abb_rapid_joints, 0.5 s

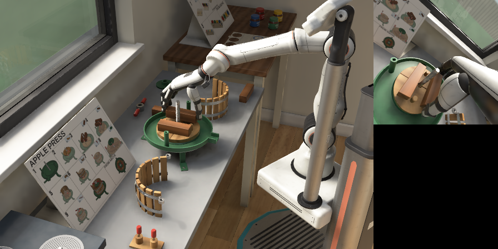R joints -38 -8 118 -18 36 3, 479 331 142, 4 1 -100, 85 53 4, 127, tips 21 -5 177, 30 144 178, 6 142 178, -18 139 172, -39 137 151. Torso joints 316. Base. Camera -811 1271 1148, 67 -50 -56, -60 -80 0
MoveAbsJ [-38.0,-8.0,118.2,-17.9,35.9,2.8], vmax, fine, tool0;
g_MoveTo 126.8;
Set_thumb [21.5,-5.0,177.4];
Set_index [29.9,143.9,178.1];
Set_middle [5.8,142.4,177.6];
Set_ring [-18.0,138.8,172.5];
Set_little [-39.1,136.9,151.1];
Set_torso [316.3];
Set_base [0.0,0.0,0.0];

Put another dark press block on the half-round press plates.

MoveAbsJ [-39.1,-7.5,119.9,-18.5,32.8,5.6], vmax, fine, tool0;
g_MoveTo 112.0;
Set_thumb [21.6,9.3,179.4];
Set_index [29.7,135.6,180.1];
Set_middle [5.7,136.7,177.9];
Set_ring [-18.0,138.9,172.5];
Set_little [-39.5,139.0,150.5];
Set_base [-0.2,0.1,0.0];
